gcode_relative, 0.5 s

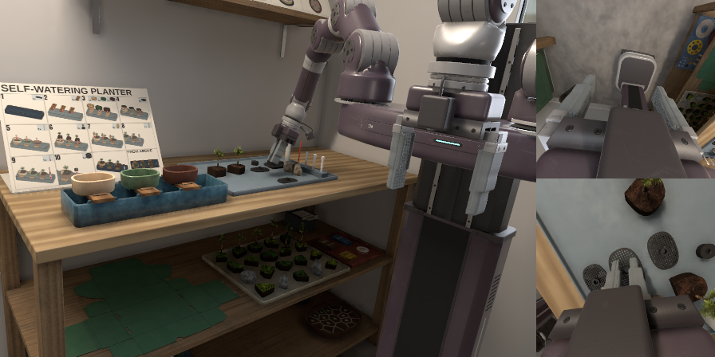R -77 -625 65, 36 -10 -93, -26 -96 0, 15. L 377 167 252, 0 0 -100, 0 -100 0, 94. Base. Camera 850 383 380, -65 -71 -27, -76 65 10

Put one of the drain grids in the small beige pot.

T1 G91 G1 X95.3 Y15.3 Z49.6 A-0.2 B0.1 C-0.1 S9.9
T2 G91 G1 X0.1 Y0.0 Z0.0
